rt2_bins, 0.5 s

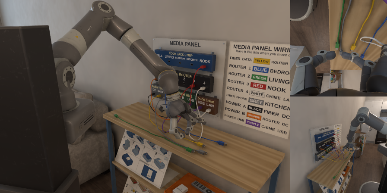R 369 -417 72, -13 -32 -94, 87 -49 5, 15, tips 0 -20 158, 30 124 157, 0 18 160, -30 124 157. Base. Camera -561 -465 582, 92 23 -33, 23 -97 -3

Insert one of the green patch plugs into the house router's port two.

0 128 128 113 128 129 129 229 128 128 128 128 128 128 128 128 128 128 128 128 128 128 128
